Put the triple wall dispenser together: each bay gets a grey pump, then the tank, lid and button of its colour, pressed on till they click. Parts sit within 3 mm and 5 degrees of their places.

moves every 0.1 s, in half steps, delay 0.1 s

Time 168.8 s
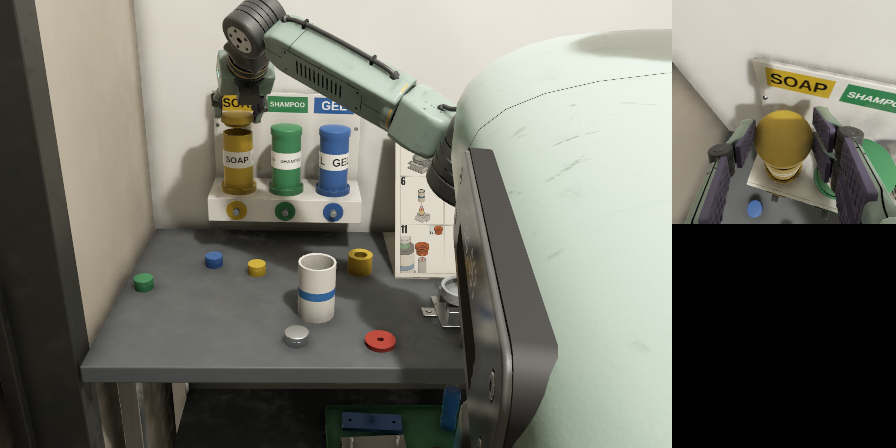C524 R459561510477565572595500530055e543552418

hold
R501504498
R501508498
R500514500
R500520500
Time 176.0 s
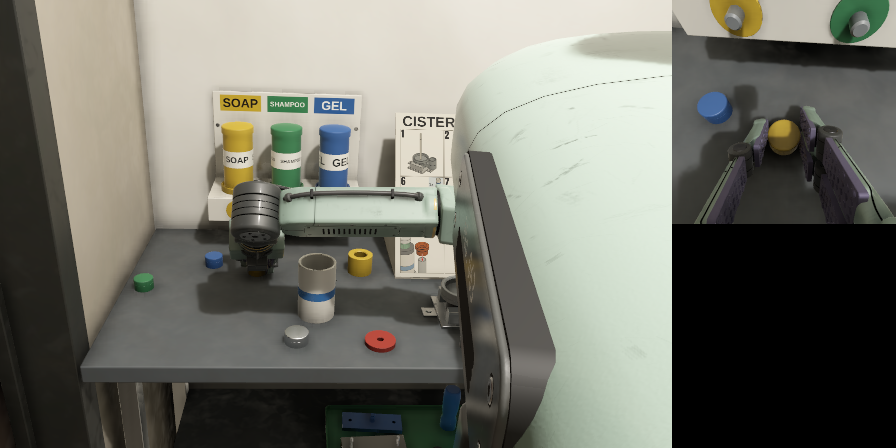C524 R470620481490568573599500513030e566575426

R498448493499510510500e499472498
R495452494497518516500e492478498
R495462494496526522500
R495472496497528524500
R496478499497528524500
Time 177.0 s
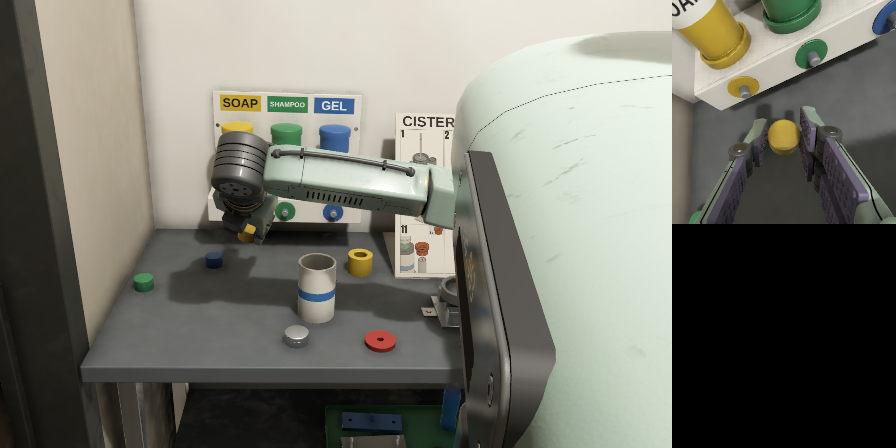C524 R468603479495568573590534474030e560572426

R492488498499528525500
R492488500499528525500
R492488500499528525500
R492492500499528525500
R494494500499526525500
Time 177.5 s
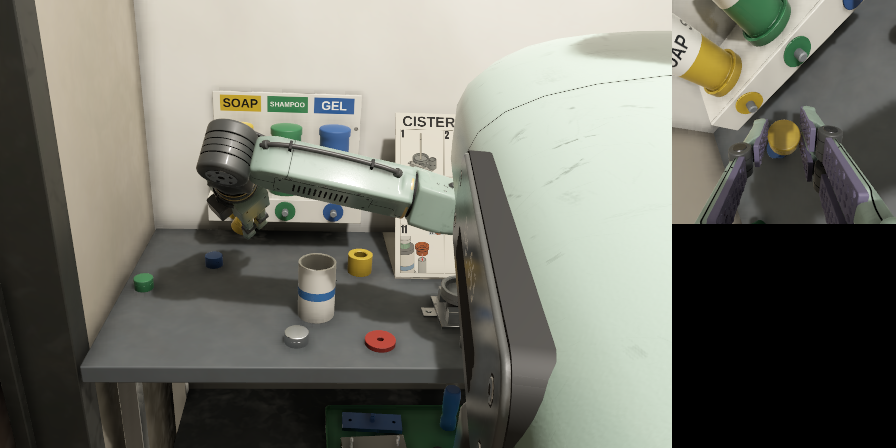C524 R466599479498569573569553452030e555575425

R492494500499526525500e486504498
R491494502501528525500
R489494501501530525500
R489496501499528525500
R489498501499528523500
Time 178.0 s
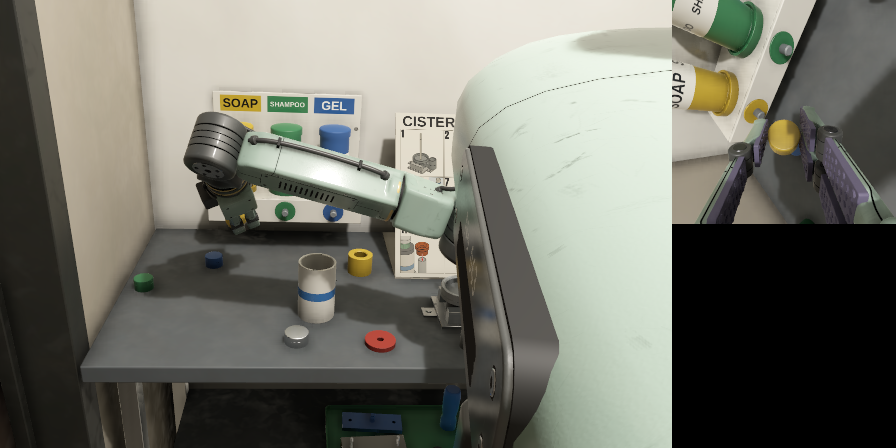C524 R464598479501569572540566437030e550577424

R489498501501528523500
R491498502501528523500
R491498503501528525500
R491500503501528525500
R489502503503528524500
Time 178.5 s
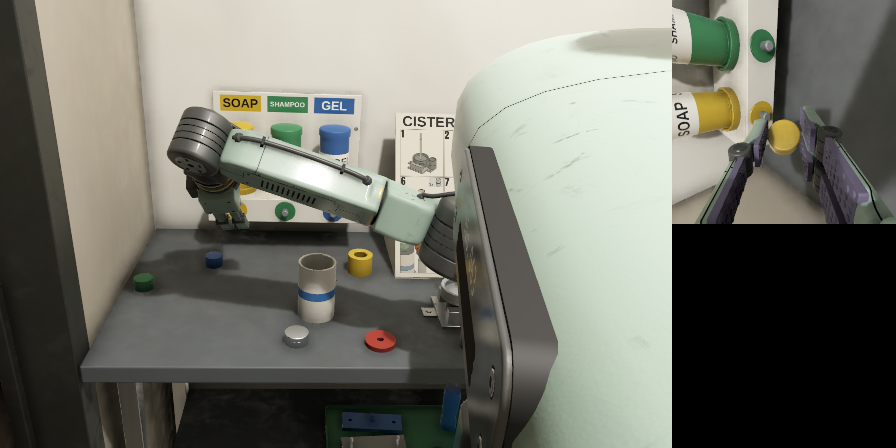C524 R461597480504570572506571430030e544580423

R491502503503528524500
R492502506503528526500
R496504507501528525500
R500502508501528523500e487504496
R502502509503528524500e492502498
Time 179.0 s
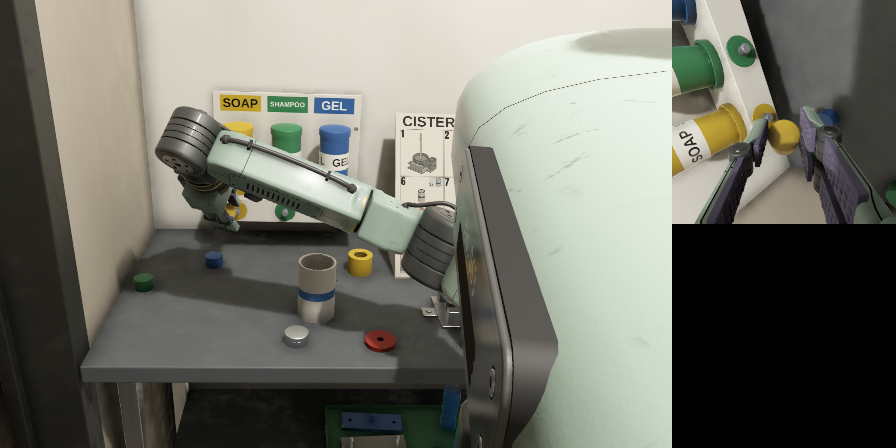C524 R459598481507570571470570435030e539583421

R504500507503528524500
R508500507503528524500
R508502507503526524500
R508502507503528524500
R509504505503528524500
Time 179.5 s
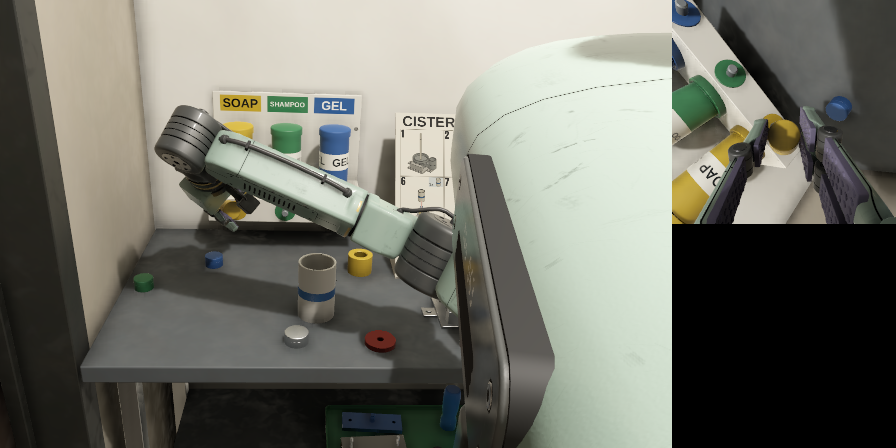C524 R460598483510570571439561449030e537586421

R510504503503528524500
R507506504503528524500
R503510503503528524500
R499512502504528522500
R496512501504528522500
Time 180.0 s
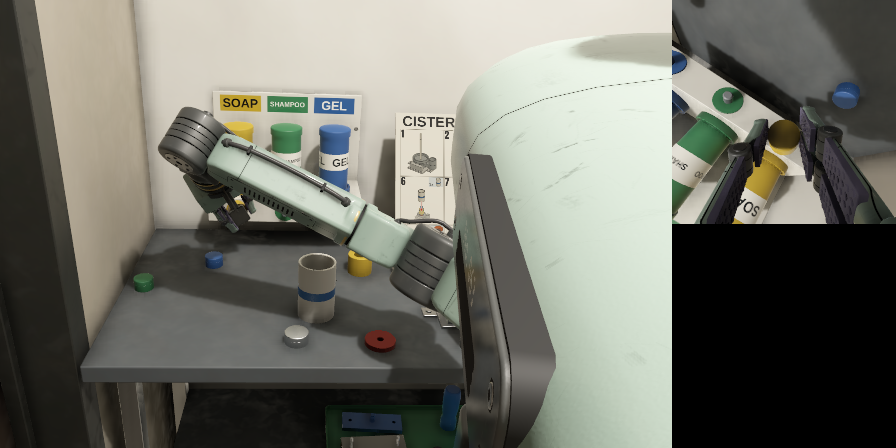C524 R462600484513571570416545470030e536590420

R491512502504526522500
R489510503505522518500
R489506507504518514500
R491508510501512511500
R495508509500506506500
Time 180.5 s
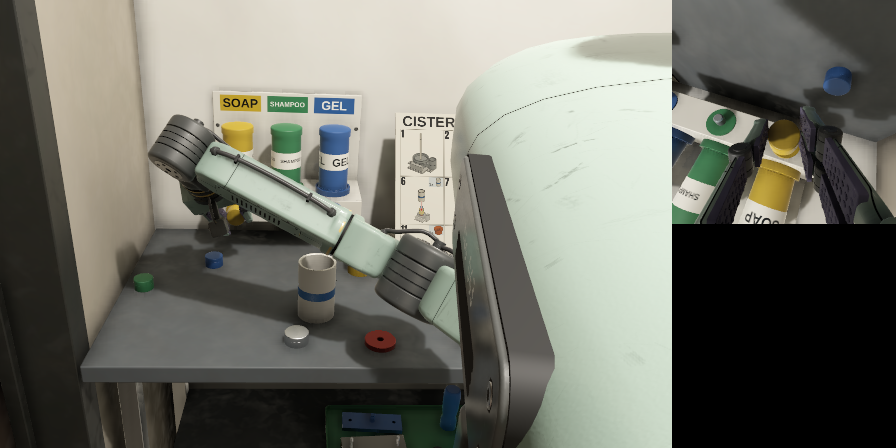C524 R460603485516571569404529493030e531592418

R500508506501502502500
R499502502
hold
R500500500
Re503492503
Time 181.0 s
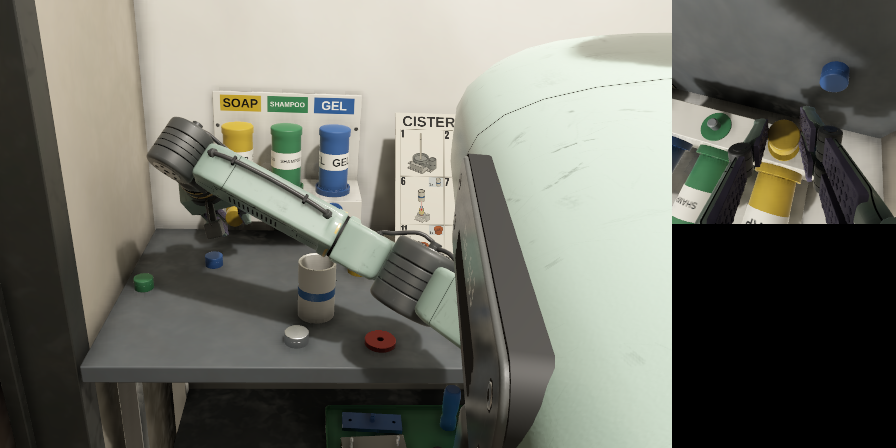C524 R459604487516571569404526495030e530592417

R500500500e510472509
Re519452514
Re523446513
Re517444511
hold
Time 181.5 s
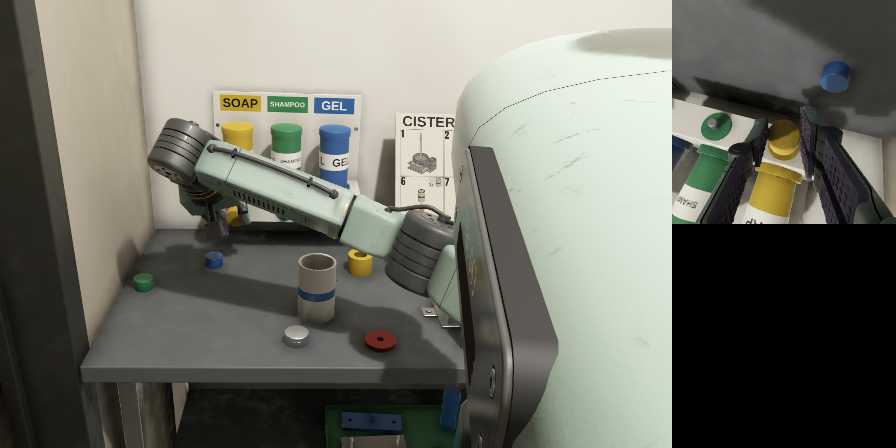C524 R459604487516570569404526496030e533584419

hold
Re511426499
Re516390496
Re513364491
Re506390485
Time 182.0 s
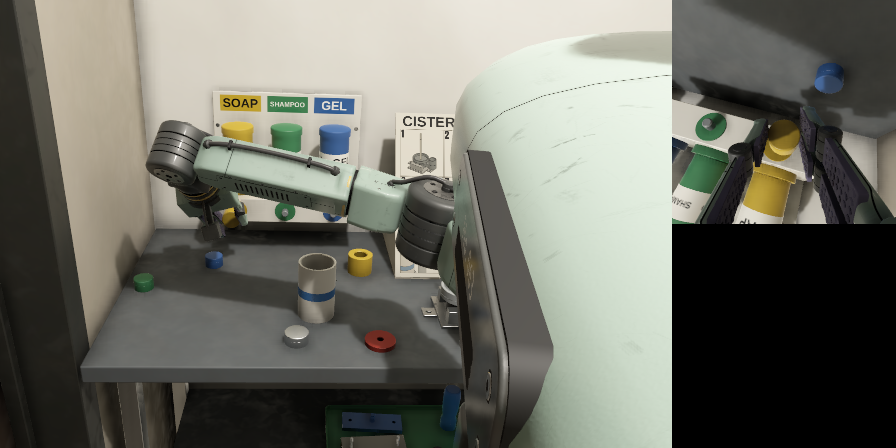C524 R458604486516570570404527495030e535573420

Re499430483
Re491446483
hold
hold
hold
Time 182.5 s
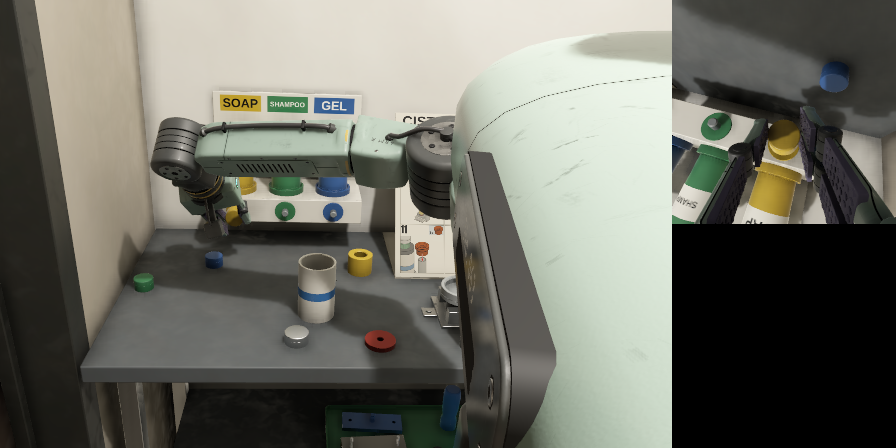C524 R459604487516571569404526495030e535553416

hold
hold
R501500504
R499500510
R500500515
R499500516
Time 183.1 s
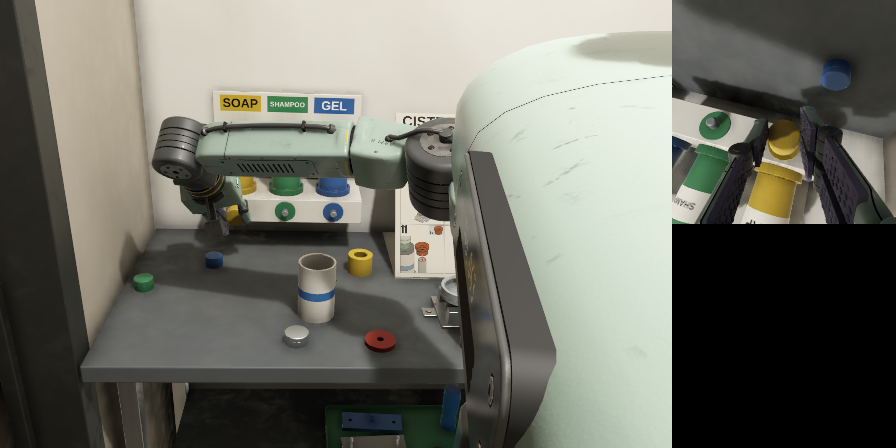C524 R459604488516571569404526495030e535554416

R501500517
R501500517502500501500
R504500516e494498498
R506500523504502499500
R508500528506502500500
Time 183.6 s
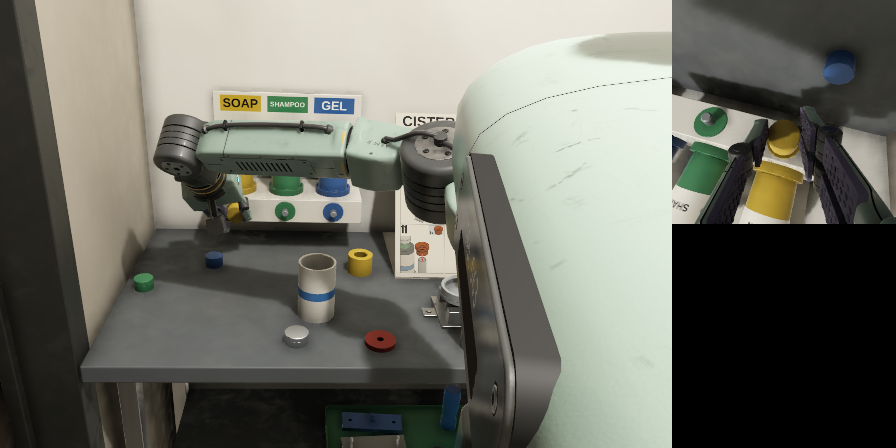C524 R459604491516571569404526495030e533555416

R511500533
R511500533506500502500
hold
hold
R508500523
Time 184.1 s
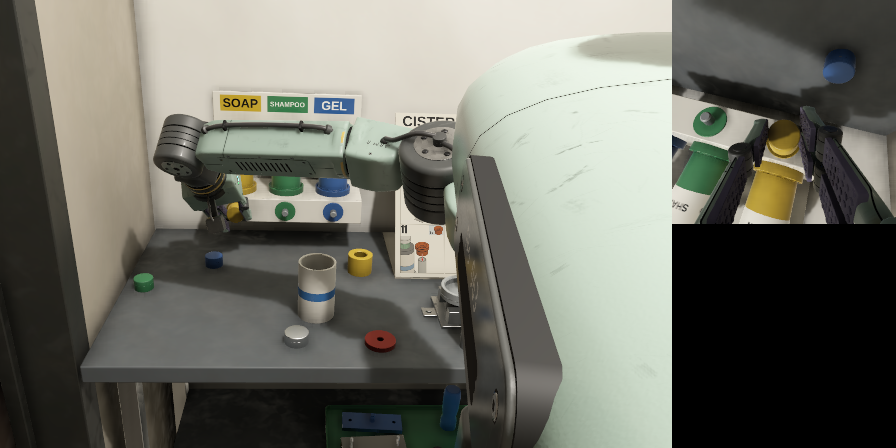C524 R459604491516571569403526495030e533555416

R506500516504500499500
R503500509502500501500
R501500502500500500511
hold
hold
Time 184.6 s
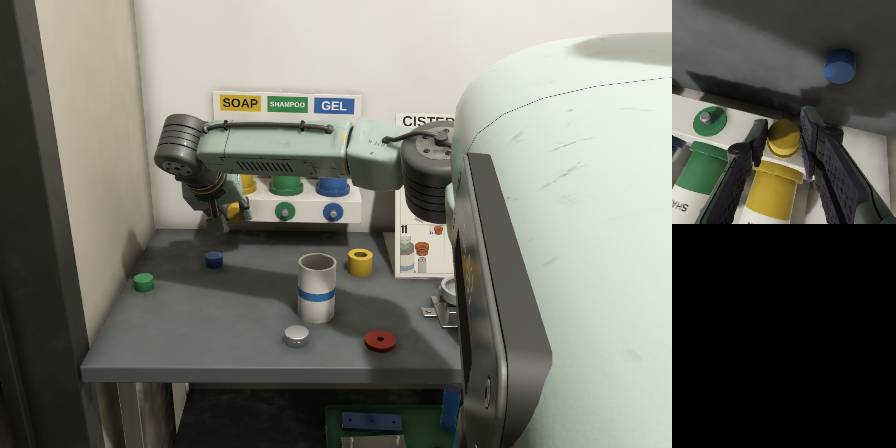C524 R459604491516571569404526495034e534555416

hold
R499498498
R497492495
R495486490
R491478481501496502500
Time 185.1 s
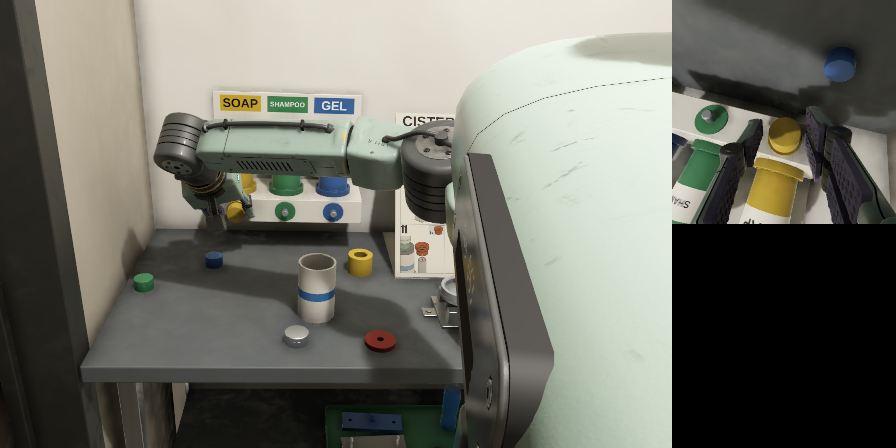C524 R459603491516571569404526495042e534555416

R488476476502490507500
R487484473505482512500
R487500475506476516500e563500521
R492512479503474518500
R494518484501476519507
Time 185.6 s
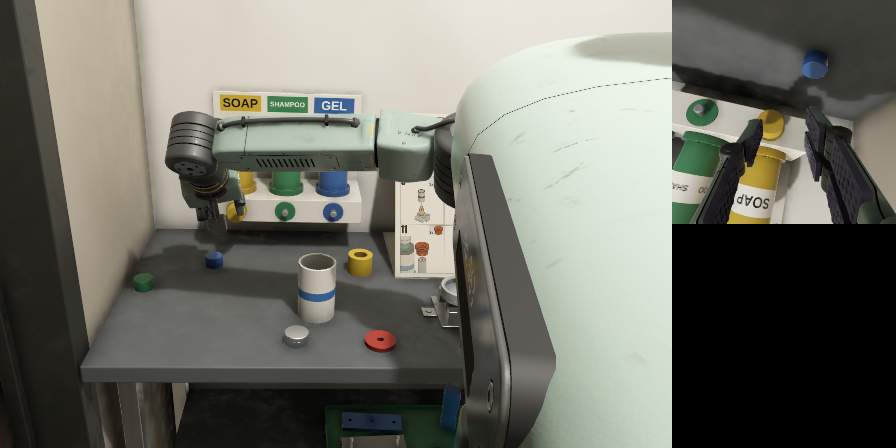C524 R456600484498569573403517482042e543551418

R493524488501476519500
R490530493499476518500
R487536500498480514500
R488534507499486510500
R491528508498492506500
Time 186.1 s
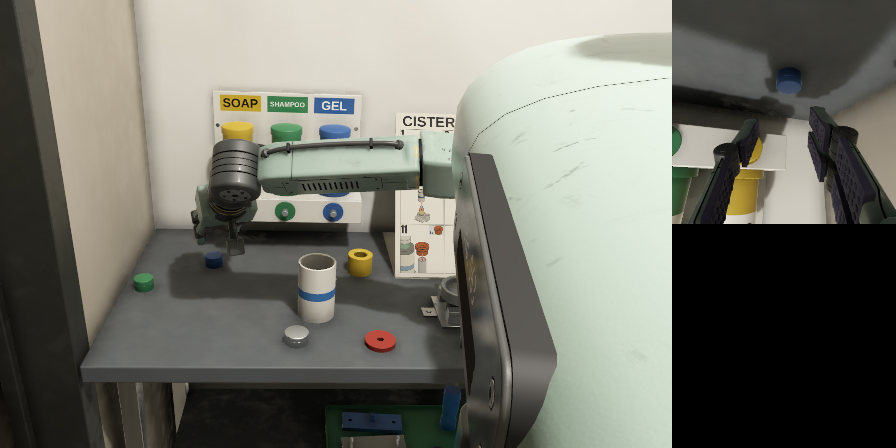C524 R453607482473567569408502462049e558557423

R498520508
R499510504
Re496494499
hold
hold
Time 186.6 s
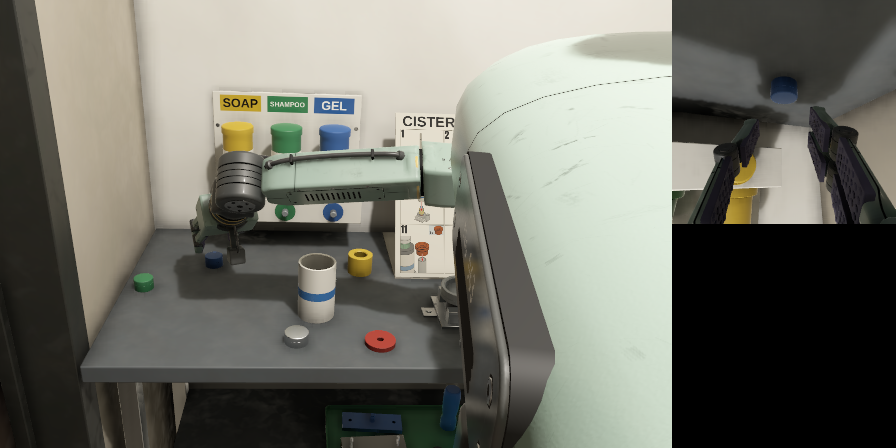C524 R452611483470566568408500460049e559560423

R499504502
R499508504
R498514508
R497520510
R495526511
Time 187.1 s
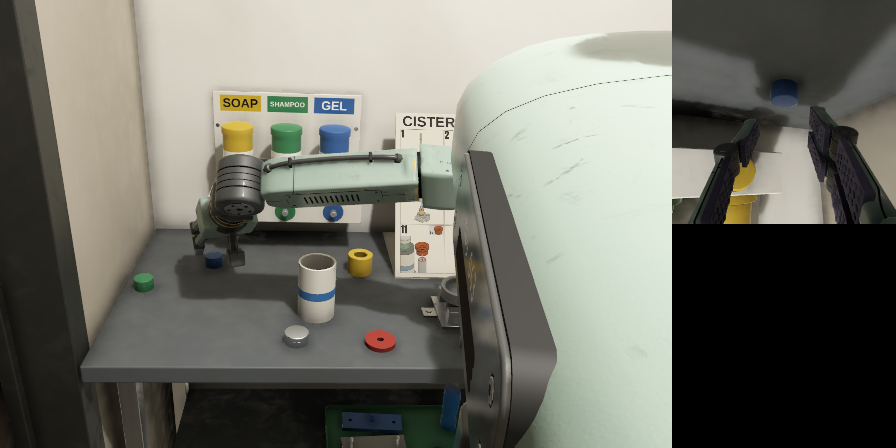C524 R452613484470567568408500460049e558561424

R495530511
R495528511
R497522510
R498514506
R499508504
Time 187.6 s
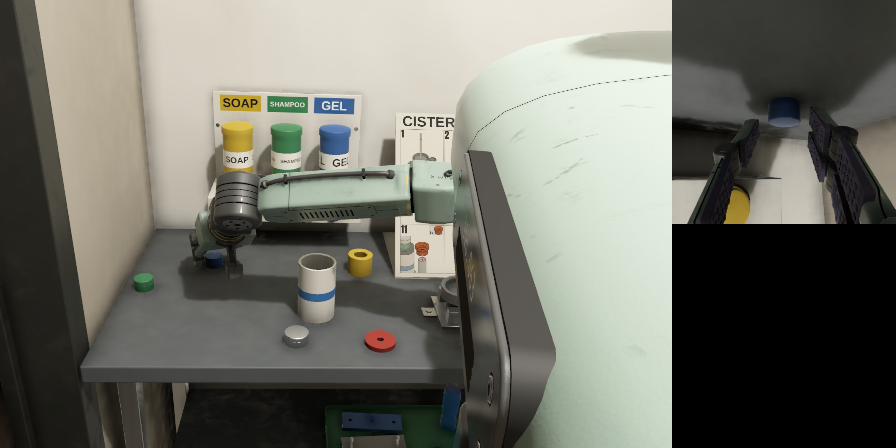C524 R451620487470567568408500460049e556566424

hold
hold
R500500500500500500470
hold
hold
hold
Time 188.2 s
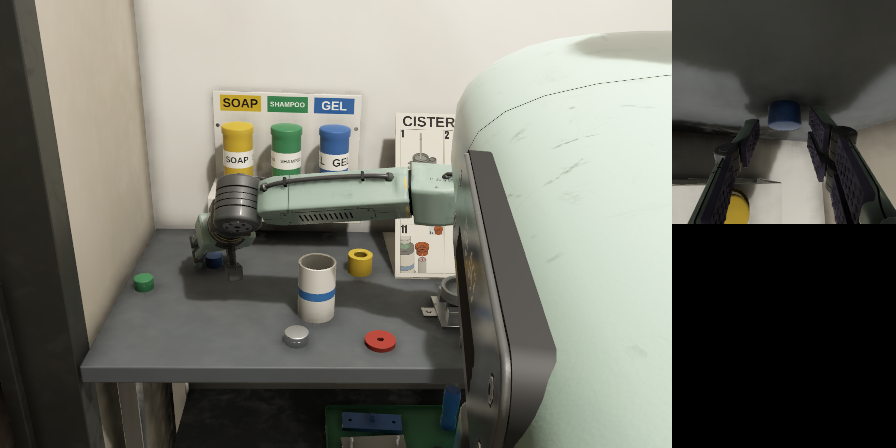C524 R450621488470567568408500460045e556567424

hold
hold
hold
hold
hold
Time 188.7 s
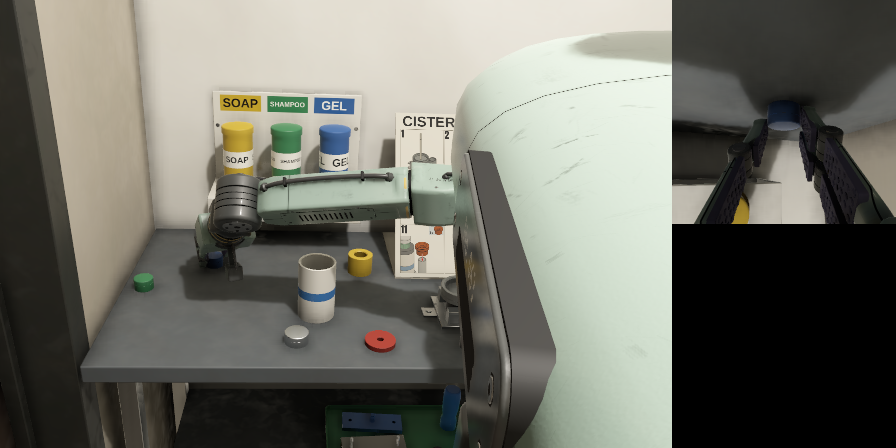C524 R450621488470567568408500460031e556567424

hold
R501490498e501488498
R502478492e505480497
R504472478501498498500e511478497
R508474465501496496500e518476497
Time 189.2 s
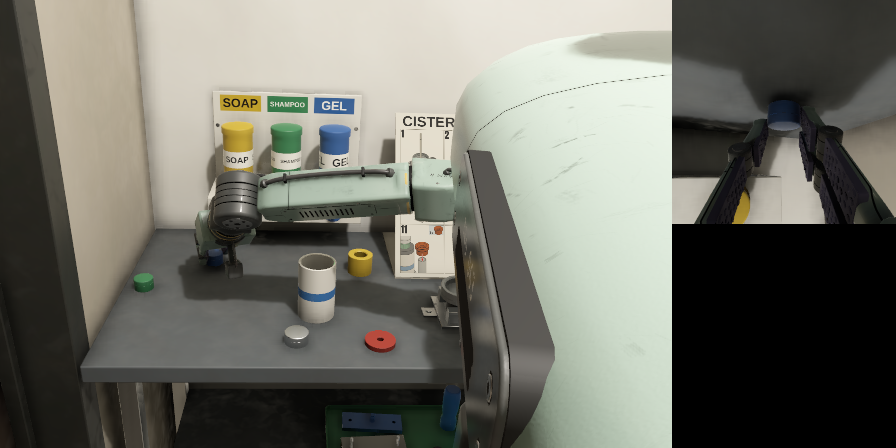C524 R451618487470566568408500460031e556564424

R518476453505490489500e526468495
R526478449508482481500e529462494
R529476459509478478500e528458492
R526472470509476476500e526458489
R522470482510476474500e526484495
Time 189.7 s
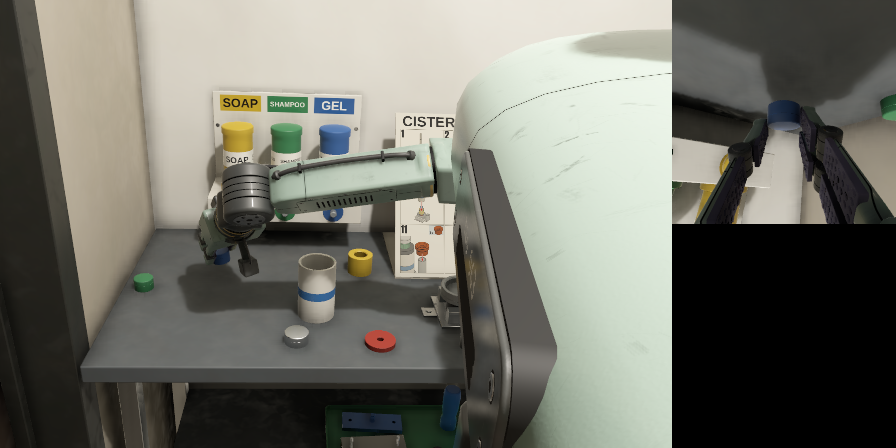C524 R456611475470566569415513449031e563555423

R519468485510476474500e525496499
R520468489510476474500e525504501
R519466491511476476500e523496499
R517466492509474476500e522490496
R516464494510476474500e520496497
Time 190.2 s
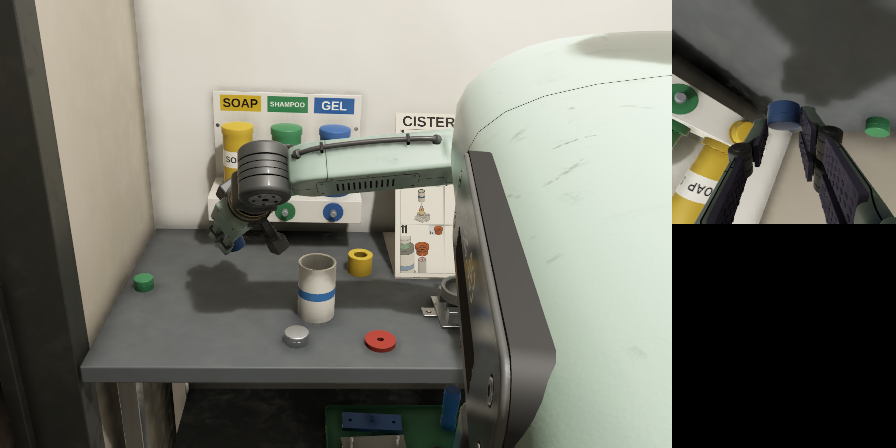C524 R462603471470567568435538434031e570553422

R516464494512476474500e520492496
R518466495511476476500e518494497
R518464497509476476500e521500498
R519466499509476476500e516494496
R521466500512474474500e517502499
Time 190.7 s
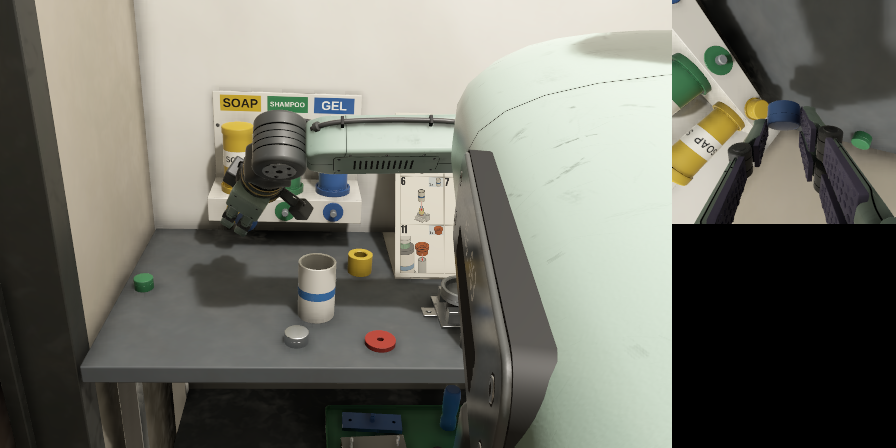C524 R466593469469567567463557426031e575551421

R521466500511474476500e521502498
R524468503511476476500e523488492
R525470506511476476500e523494494
R527474506512474474500e523508499
R531480509509474476500e526506497
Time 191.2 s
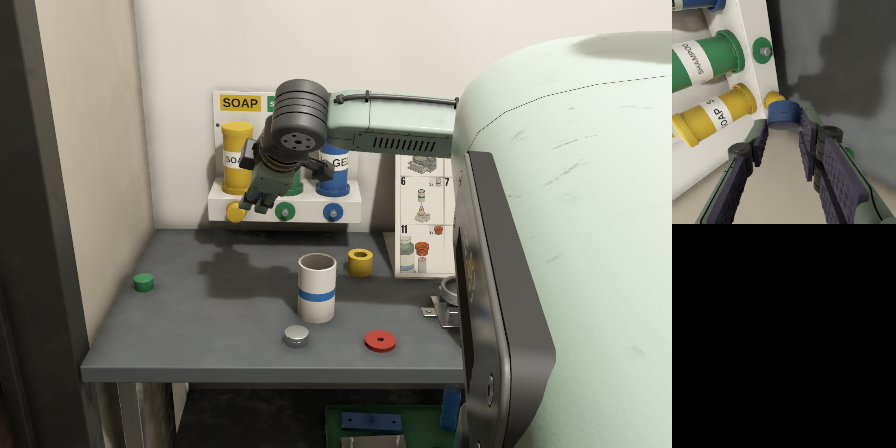C524 R473584470469567567496570428031e581550420

R534488512509476476500e532492491
R535494515511476476500
R535502517511476476500
R534510519511476476500
R532516518512474474500
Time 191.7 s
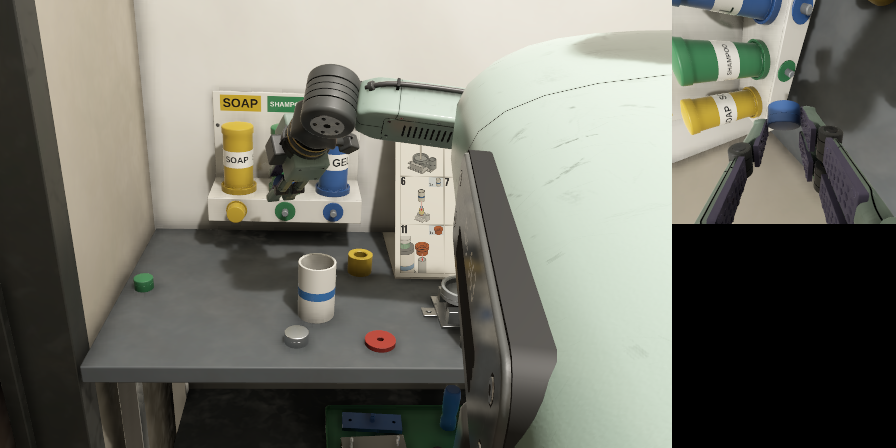C524 R482581473469568567528573438031e590549418

R532518518509474476500
R528520517509476476500
R530524519511476476500
R526524518511474476500
R526524516511474476500e522496490
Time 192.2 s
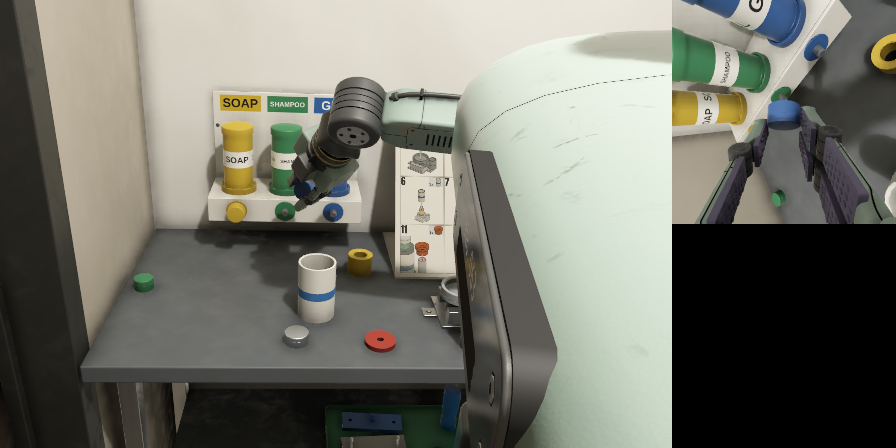C524 R490586478469568566558569457031e597550416

R526526516511476476500
R525526516511474476500
R525528516509474476500
R522528517509476476500
R522530517511476476500
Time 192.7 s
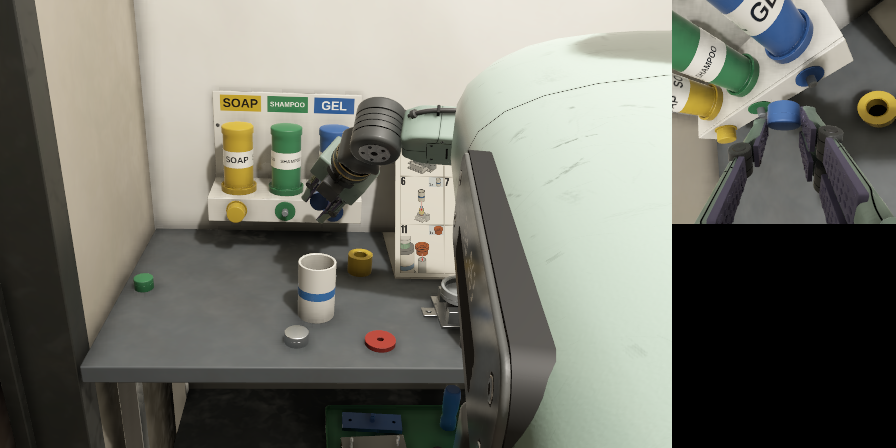C524 R497593483468569565581556480031e602550413

R520528516511476478500
R521530515508480481500
R519528514506484485500
R515524513505490491500
R507518511503496497500e502500499
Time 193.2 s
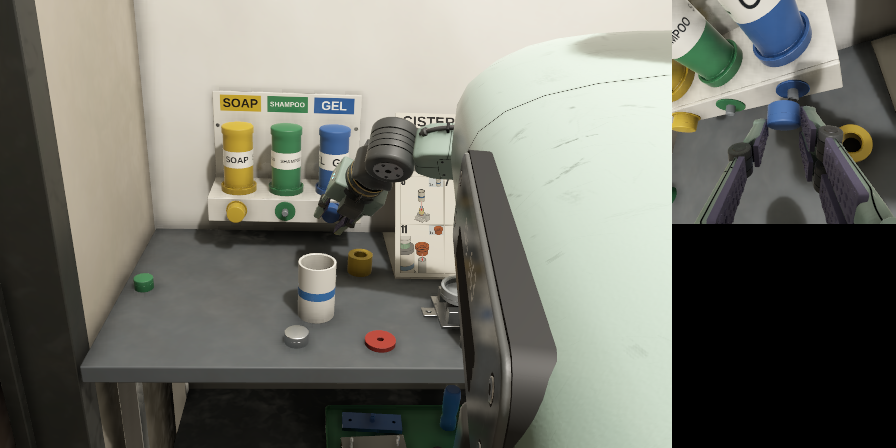C524 R503601487469569565592540502031e605552413

R505510506e500500500
hold
hold
hold
R499500504
R499500510
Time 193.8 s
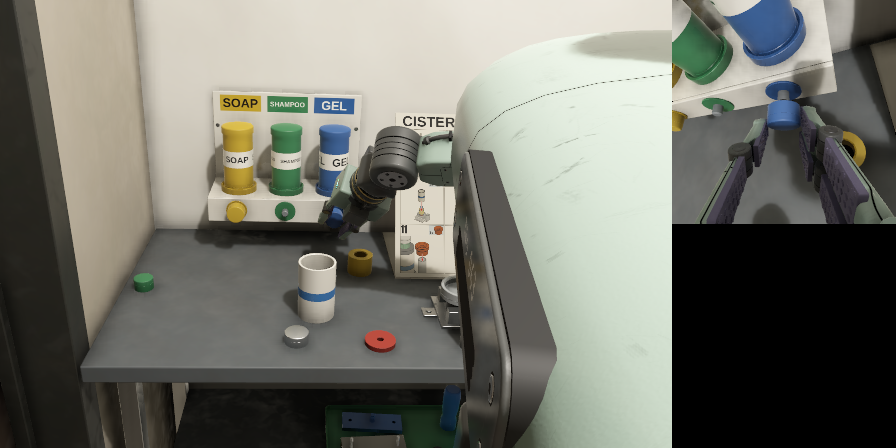C524 R504604489468569565592538504031e606553413

R498500514
R499500516
R499500516
R501500517
R504500516502502499500
